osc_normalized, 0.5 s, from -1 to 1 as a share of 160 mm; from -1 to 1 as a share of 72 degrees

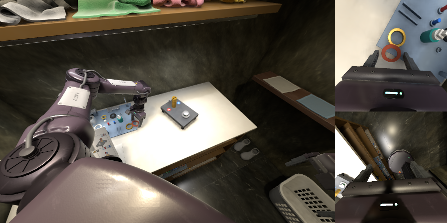R 356 -300 294, 0 0 -100, -87 -50 0, 110. L 414 456 23, -30 18 -94, 24 97 10, 71. Base. Camera 124 37 687, 56 31 -77, 48 -88 0

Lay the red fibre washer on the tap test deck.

[0.000, 0.000, 0.000, 0.000, 0.000, 0.000, -1.00, 0.000, 0.001, -0.014, 0.003, -0.004, 0.000, 0.44, 0.000, 0.000, 0.000]
